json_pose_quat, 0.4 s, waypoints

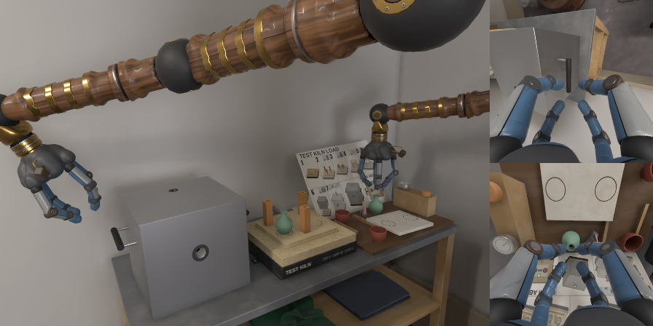R 714 -471 142, 0 0 -100, 72 69 0, 36, tips 0 -28 179, 28 0 179, 0 28 178, -28 0 179. L 718 603 300, 0 -45 -89, -71 63 -32, 47, tips 0 34 179, 34 0 178, 0 -34 178, -34 0 178. Base. Camera -170 613 600, 85 -46 -26, -49 -87 -5
{"right": {"position": [0.714, -0.471, 0.142], "rotation": [0.000, 0.391, 0.921, 0.002], "gripper": 0.036, "thumb": [0.000, -0.028, 0.179], "index": [0.028, 0.000, 0.179], "middle": [0.000, 0.028, 0.178], "ring": [-0.028, 0.000, 0.179]}, "left": {"position": [0.718, 0.603, 0.300], "rotation": [0.090, 0.375, -0.897, 0.216], "gripper": 0.047, "thumb": [0.000, 0.034, 0.179], "index": [0.034, 0.000, 0.178], "middle": [0.000, -0.034, 0.178], "ring": [-0.034, 0.000, 0.178]}, "base": [0.000, 0.000, 0.000]}

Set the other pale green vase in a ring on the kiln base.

{"right": {"position": [0.713, -0.472, 0.081], "rotation": [0.000, 0.391, 0.920, 0.002], "index": [0.029, 0.000, 0.179], "ring": [-0.028, 0.000, 0.178]}, "left": {"position": [0.718, 0.603, 0.299], "gripper": 0.048}}
